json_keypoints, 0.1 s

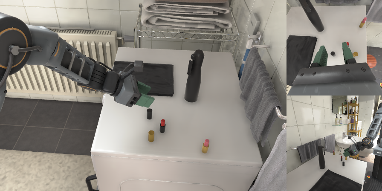R 565 -259 974, 37 -76 -54, -89 -45 3, 44. Camera -19 -416 1551, 70 20 -69, 28 -96 0
{"arm": {"points": [520.4, -167.9, 1038.2, 593.1, -244.5, 972.8, 536.1, -273.7, 974.9]}}

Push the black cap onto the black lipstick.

{"arm": {"points": [537.3, -171.1, 1009.5, 615.6, -237.4, 939.5, 561.1, -271.0, 939.6]}}
